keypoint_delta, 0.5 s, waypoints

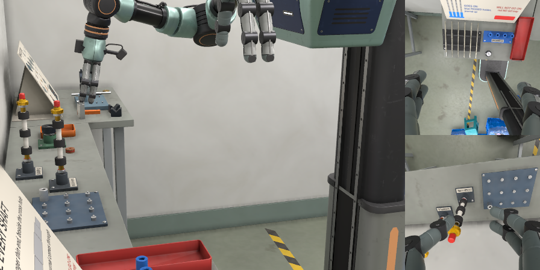R -296 315 1473, -21 98 2, 21 7 -98, 50, tips 0 -34 145, 12 33 147, -12 33 147. L 48 97 775, 0 100 0, -27 0 96, 126, tips 0 75 145, 12 -74 147, -12 -74 147. Base. Camera 1436, 0 28 96, 100 0 0

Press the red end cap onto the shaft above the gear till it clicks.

done
